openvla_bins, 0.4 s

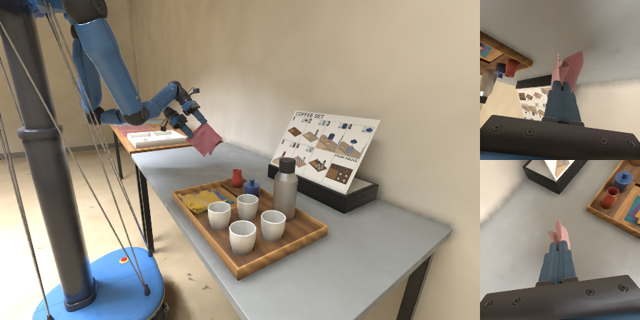R -189 -201 1184, 66 75 8, -21 28 -94, 2. L -261 -133 1218, 70 71 6, 22 -29 93, 2. Base. Camera 1233, 2 -95 -30

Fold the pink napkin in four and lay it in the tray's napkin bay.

128 128 128 128 128 128 2 128 128 128 128 128 128 0 97 58 128
